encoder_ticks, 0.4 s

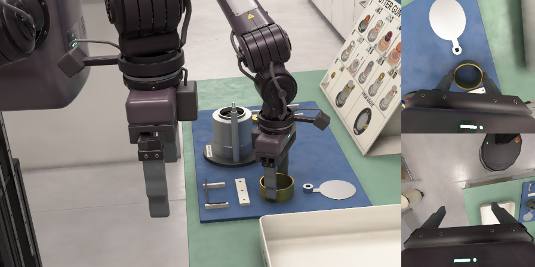R joints 15 135 -16 115 -71 40 110, 336 -466 314, 0 0 -100, 0 100 0, 110. L joints 96 -1 -123 75 -60 14 -33, 494 -27 35, 0 0 -100, -37 -93 0, 66. Torso joints 790. Base. Camera 426 -1080 672, -6 89 -44, 100 4 -7
2214,3587,1869,3360,1235,2506,3296,110,3143,2032,653,2900,1370,2208,1669,66,790,0,0,2048

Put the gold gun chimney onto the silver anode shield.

2215,3587,1869,3361,1235,2506,3296,110,3167,2053,665,2927,1357,2217,1668,56,790,0,0,2048
